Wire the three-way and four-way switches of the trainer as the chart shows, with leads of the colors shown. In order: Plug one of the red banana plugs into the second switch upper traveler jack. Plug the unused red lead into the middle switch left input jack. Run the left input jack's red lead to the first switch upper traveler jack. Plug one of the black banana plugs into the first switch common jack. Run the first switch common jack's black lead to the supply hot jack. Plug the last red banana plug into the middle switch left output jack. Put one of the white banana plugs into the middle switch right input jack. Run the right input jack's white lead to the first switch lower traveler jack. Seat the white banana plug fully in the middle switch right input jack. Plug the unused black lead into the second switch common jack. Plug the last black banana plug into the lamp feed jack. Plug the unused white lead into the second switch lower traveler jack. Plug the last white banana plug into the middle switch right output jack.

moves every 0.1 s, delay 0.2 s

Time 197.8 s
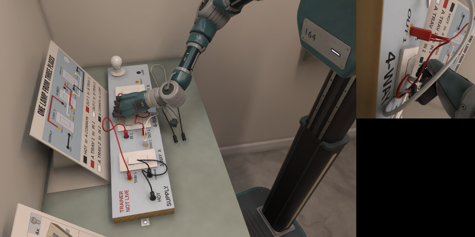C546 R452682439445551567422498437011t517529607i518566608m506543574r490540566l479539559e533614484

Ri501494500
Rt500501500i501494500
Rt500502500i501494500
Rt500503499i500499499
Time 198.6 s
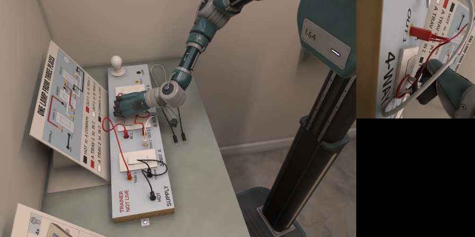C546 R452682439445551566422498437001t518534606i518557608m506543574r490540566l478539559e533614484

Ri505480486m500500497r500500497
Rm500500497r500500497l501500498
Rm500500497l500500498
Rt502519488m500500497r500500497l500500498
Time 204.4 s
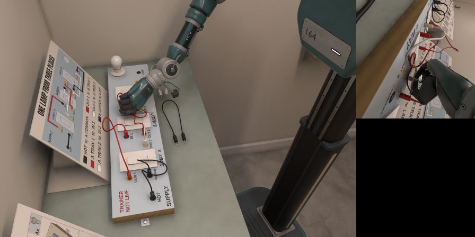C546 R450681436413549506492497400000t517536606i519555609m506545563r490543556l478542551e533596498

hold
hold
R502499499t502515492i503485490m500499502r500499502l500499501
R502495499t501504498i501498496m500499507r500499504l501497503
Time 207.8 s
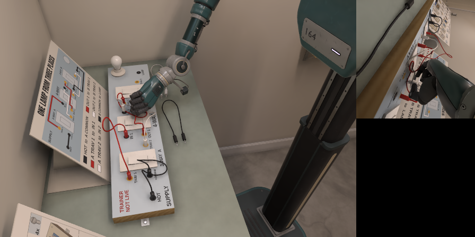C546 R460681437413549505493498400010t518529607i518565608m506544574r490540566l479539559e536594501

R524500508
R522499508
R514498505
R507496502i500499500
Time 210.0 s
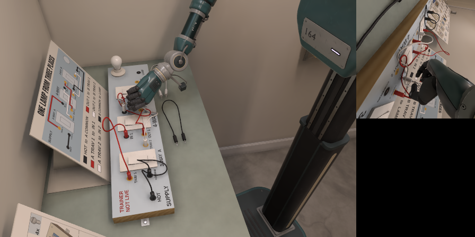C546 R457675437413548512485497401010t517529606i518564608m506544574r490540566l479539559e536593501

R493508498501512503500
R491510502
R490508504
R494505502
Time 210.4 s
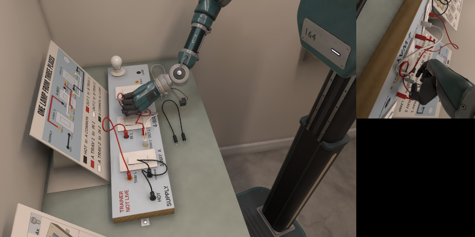C546 R454679437416544531465498407010t517529606i518564608m506544574r490540566l479539559e536602496

R498502500
hold
hold
hold
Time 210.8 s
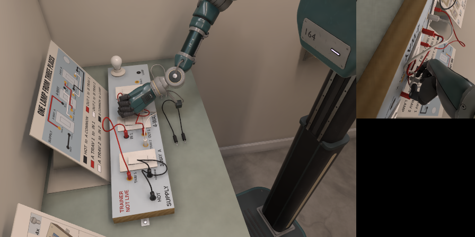C546 R451681438416544531465498406010t517529606i518564608m506544574r490540566l479539559e536603495

hold
Rt500501500i500498500
Rt500505500i501495500
Ri501495500
Ri501495500
Rt500502500i500495500
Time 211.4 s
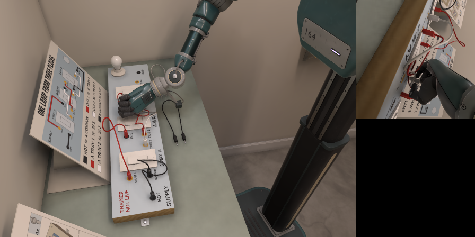C546 R451681437416544531465498406004t517533607i518560608m506544574r490540566l479539559e536603495

Rt500501500i500497500
Rt501504497i501493496m500500499r500501499l500500499
Rt502514492i503486491m500500497r500500497l500500497
Rt503521487i505480486l501500497
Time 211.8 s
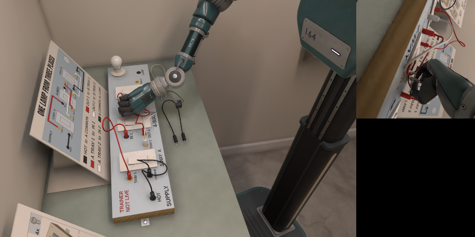C546 R451681437416544531465498406002t517534607i518557608m506544574r490540566l479539559e536603495

Rm500500497r500500497
Rm500500497r500500497l501501498
Ri504481487m500500497r500500497l500500498
Rm500500497r500500497l500500498
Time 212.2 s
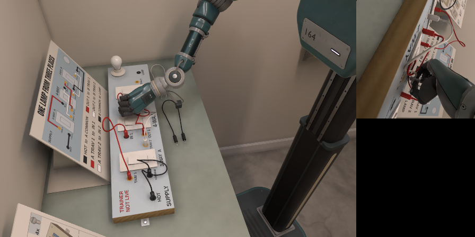C546 R451681438416544531465498406000t518536605i519556607m507544570r490540562l479540556e536603495

Rm500500497r500500497l500500498
R501500499500504500500
R501501500500509500500t502519488i504480486m500500497r500501498l500501498
R501501499500513500500
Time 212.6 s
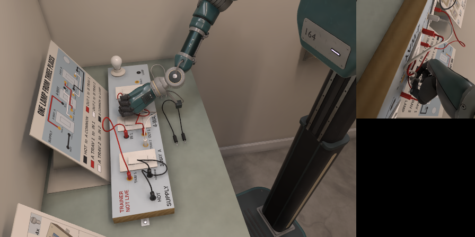C546 R451681438416544533463498407000t518537605i519556608m507544566r491540559l479540553e536604495

R500500500500517500500
R500500500500518500500m500501498r499501499l500501499
R500500500501518500500
R501500500501514500500
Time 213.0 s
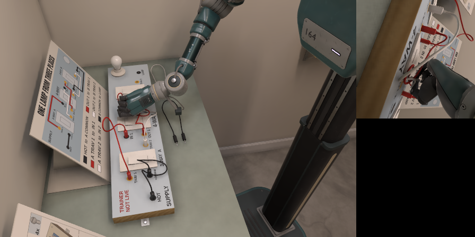C546 R451682439426545550443498418000t518537605i519556608m507544564r490541558l479541552e536609491

R501500500500510500500r500501499
R501500500500505500500
hold
hold
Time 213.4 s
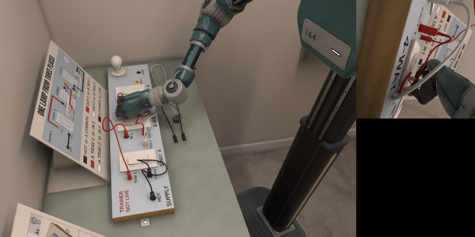C546 R452682439435545561431498428000t518537605i519556608m507545563r490542557l478542551e536614487

Rr500501499
Rt502515492i503484490m500500502r500500501l500500501
Rt501504499i501496496m500499506r500499504l501498503
Rt500495502i499506500m500499511r500498508l501497505
Rt500492503i499508500r500499505l501498506
R501499500t500491502i499508500
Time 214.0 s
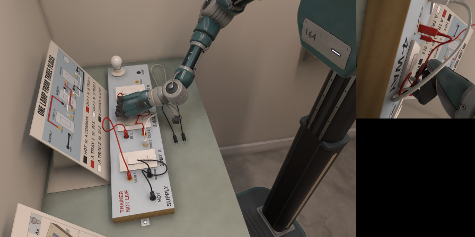C546 R452682439435545561431498428000t518536605i519557608m507544567r490541559l479540553e536614487

Rt500495500i499504500r500500502l500500503
Rt500499499
Rt500501499i500499500r500500502
R502495499499499499500r500500502
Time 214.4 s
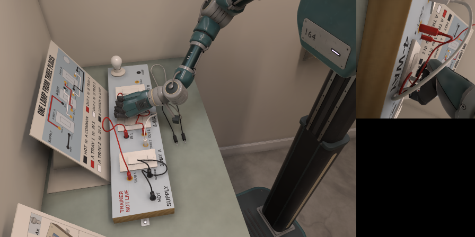C546 R452682439435545561431499428011t518528607i517565607m507544574r490541564l479539559e536614487

R503490499497498497500
R506487499495497495500
R511486500495496495500
R524489500497497496500e502481517
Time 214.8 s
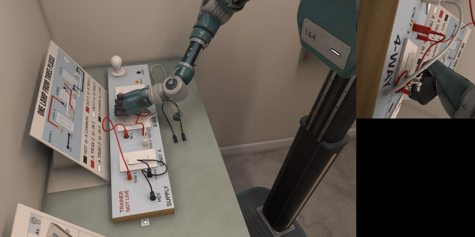C546 R453679439435550558433498426010t518529606i518565607m507544574r490541566l479539559e536610490

R537494500e507487514
R536502500e510495509
R527510501e509502503
R514516502
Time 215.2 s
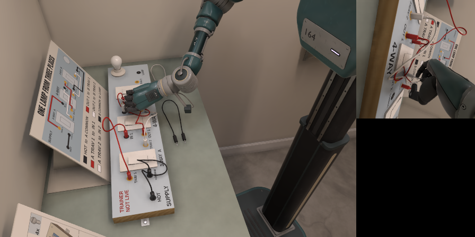C546 R464677439435554554435499424010t518529606i518565607m507544574r490541566l479539559e538605496

R506518501
R508513503
R514505508
R518500511
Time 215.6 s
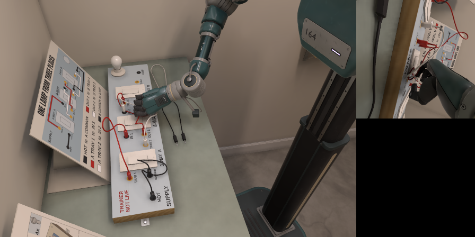C546 R469683440435553555435499424010t518529606i518565607m507544574r490541566l479539559e541608495

R518499512
R513499508
R506497503
R500491499
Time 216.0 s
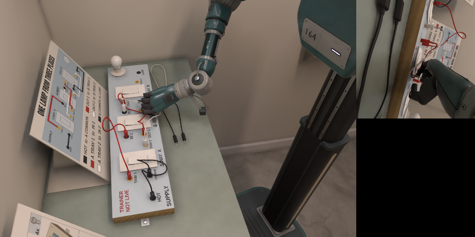C546 R475683445435553554435498424010t518529606i518565608m507544574r490541566l479539559e543604498

R496484496
R484480494
R471479492
R464484490
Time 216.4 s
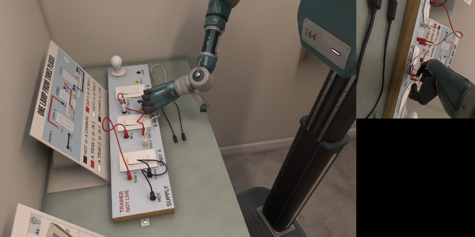C546 R472678444435553554435499424010t518529606i518565608m507544574r490541566l479539559e542602499

R465491488
R468499489e487508487
R471505493e488509487
R482506497
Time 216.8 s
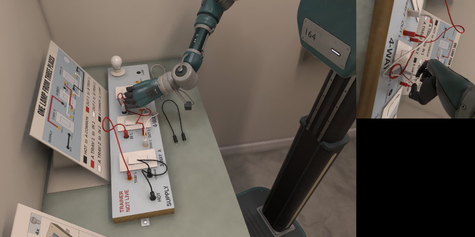C546 R457674439436554555435499424010t518529606i518565608m507544574r490541566l479539559e536604495

R494503499
R501499500
hold
hold
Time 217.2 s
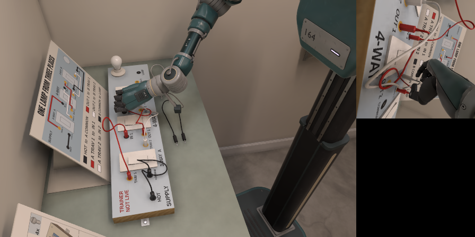C546 R452676439436554554435499424010t518529606i518565608m507544574r490541566l479539559e535606493

hold
hold
R501500500
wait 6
R500503500
R500507499500500501500
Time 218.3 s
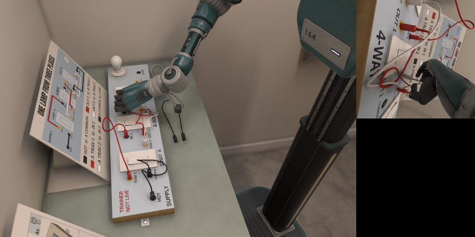C546 R452676439436554554435499424010t518529606i518565608m507544574r490541566l479539559e535606493

R499509499
R500508498
R500507499
R501506499
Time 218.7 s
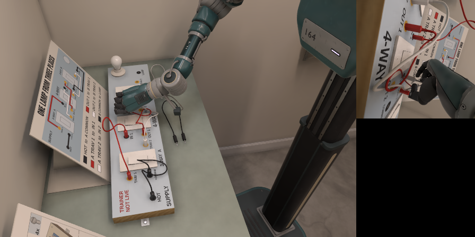C546 R452679439435553555435498424010t518529606i518565608m507544574r490541566l479539559e535608491

R502504498
hold
hold
hold
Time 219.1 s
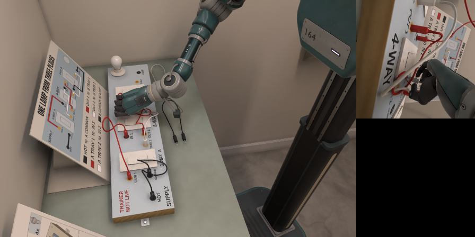C546 R452681438435553554435498424010t518529606i518565608m507544574r490541566l479539559e535610490

Rt500504500i500495500
R501500500
Rt500504500i501495500
Ri501495500
Rt500502500i501495500
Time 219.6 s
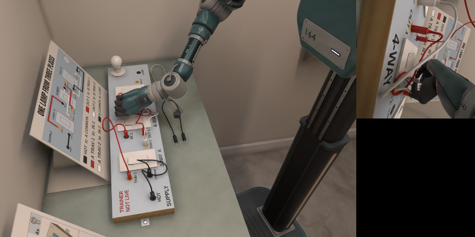C546 R452682438435553554435498424004t518533607i518560608m507544574r490541566l479539559e535610490

Rt500502500i500495500
Rt500502498i500496498
Rt501512493i502489493m500500498r500500497l500501498
Rt502520488i504482487m500500497l501500497
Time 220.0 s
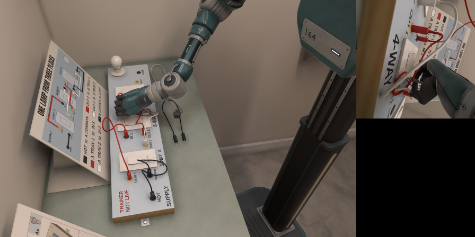C546 R452682438435553554435498424002t517534607i518556608m507544574r490541566l479539559e535610490

Rt503521487i505481486m500500497r500500497l501500497
Rt503520488m500500497r500500497l501501498
Ri505480486m500500497r500500497l500500498
Rm500500497r500500497l500500498
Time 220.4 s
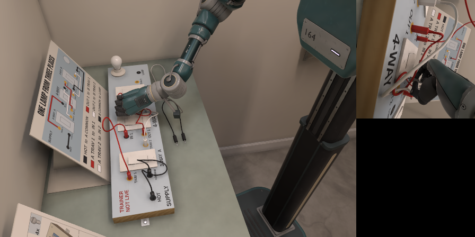C546 R452682438435553554435498424000t518536606i519556608m507544570r490540562l479539556e535610490

Rm500500497r500500497l500500498
hold
R501501500t503521487i505479485m500500497r500501497l500501498
R502503501
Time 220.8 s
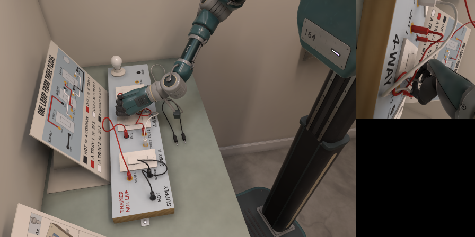C546 R452682438435553554435498424000t518536606i518556608m507544567r490540559l479540554e535610490

R503506501m500500497l500501498
R504510501m500501498r499501499
R505511501
R507512502
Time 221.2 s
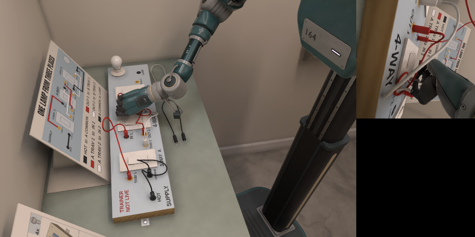C546 R452683439435553554435497424000t517536606i518556609m507544563r490541557l478541551e536611489

R507512502r500501499l500501500
hold
hold
R503502500t503517490i504481487
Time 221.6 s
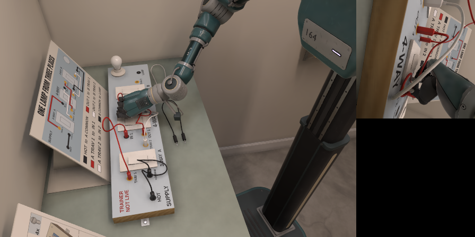C546 R452684439435553554435497424000t516537605i518557609m507545563r490543556l478542551e536611489

R501496498t503514492i504483489
R500495498t503513493i504484490
Rt502512493i503485491
Rt502512494i503486492
Rt501511494i503487492
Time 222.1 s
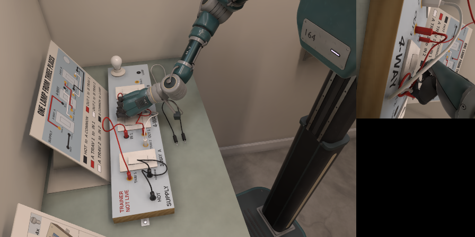C546 R452683438435554554435498424000t518536606i518556609m507545563r490543556l478542551e536611489

hold
Rt501511494i503488493
R501497499
R501496499t501510494
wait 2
Rt500510495i502489494
